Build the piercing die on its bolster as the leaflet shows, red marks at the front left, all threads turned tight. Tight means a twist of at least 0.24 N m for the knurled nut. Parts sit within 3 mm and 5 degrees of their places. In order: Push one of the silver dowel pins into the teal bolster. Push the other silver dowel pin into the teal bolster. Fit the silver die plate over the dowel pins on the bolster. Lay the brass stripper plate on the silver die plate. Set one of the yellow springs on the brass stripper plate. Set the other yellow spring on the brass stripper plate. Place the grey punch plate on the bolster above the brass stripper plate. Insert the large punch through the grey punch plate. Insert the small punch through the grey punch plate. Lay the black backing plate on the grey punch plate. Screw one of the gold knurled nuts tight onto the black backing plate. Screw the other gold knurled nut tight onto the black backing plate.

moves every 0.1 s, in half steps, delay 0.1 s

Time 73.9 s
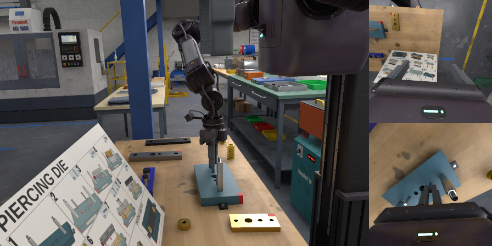C515 R521594473500600500546500589008e505486535 L508502335500600500501500400110e584419332

R501512503
R501520503
hold
hold
hold
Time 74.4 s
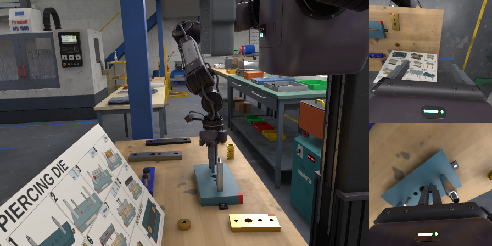C515 R521595473500600500546500589009e505487535 L508502335500600500501500400110e583419332

R501506503500500500512
R501502503
R501500503
hold
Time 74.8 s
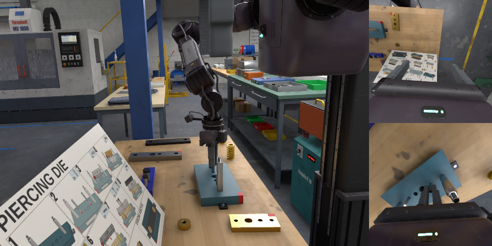C515 R521595473500600500546500589008e505487535 L508502335500600500501500400110e583419332

hold
hold
hold
hold
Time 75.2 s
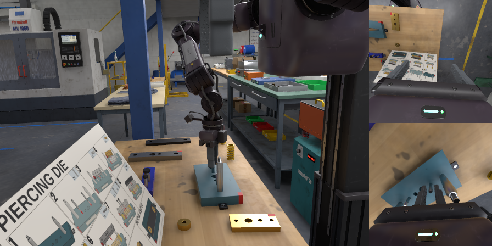C515 R521595473500600500546500589020e505487535 L508502335500600500501500400110e584419332

hold
R502488501
R502476501
R503474503
R503478503
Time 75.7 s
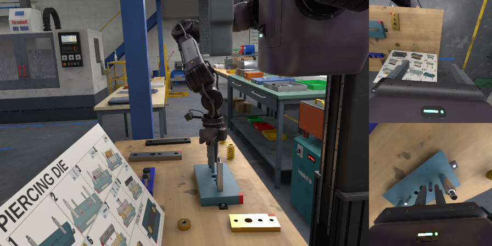C515 R521592473500600500546500589020e505485535 L508502335500600500501500400110e584419332

R502486501
hold
hold
R501500503500500500480
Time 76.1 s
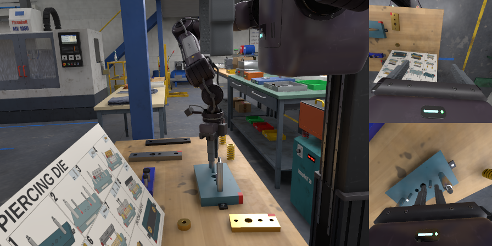C515 R521589473500600500546500589020e505484536 L508502335500600500501500400110e584419332

hold
R502500501
hold
hold
hold
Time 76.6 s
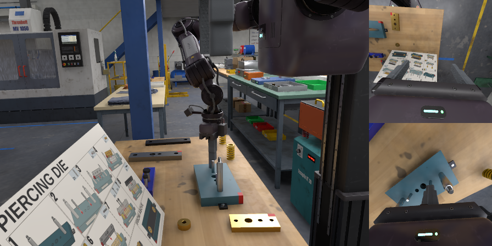C515 R521589473500600500546500589000e505484536 L508502335500600500501500400110e584419332

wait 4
R504502501
R503506503
R501512503
R502514501
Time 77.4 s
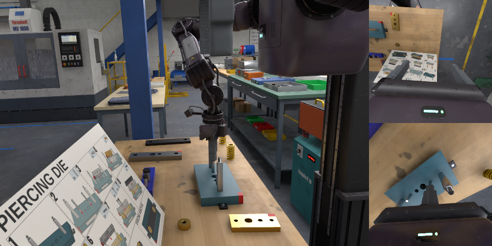C515 R521590473500600500546500589000e505484536 L508502335500600500501500400110e584419332

R504518501
R504524501
R501528503
R500530504
